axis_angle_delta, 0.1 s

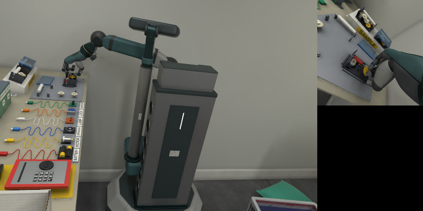R 169 496 813, 11 1 -99, 10 99 2, 0, tips 17 35 106, 19 54 108, 6 44 67. Base. Camera -1118 366 1290, 88 -23 -41, -18 -97 16

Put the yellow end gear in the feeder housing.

position: 0.0 0.0 -0.9; rotation: -0.98 -0.04 -0.19 0.1; gripper: 0.0; thumb: 0.0 0.3 -0.1; index: 0.0 -0.2 -0.1; middle: 0.0 0.0 0.0
base: 0.0 0.0 0.0
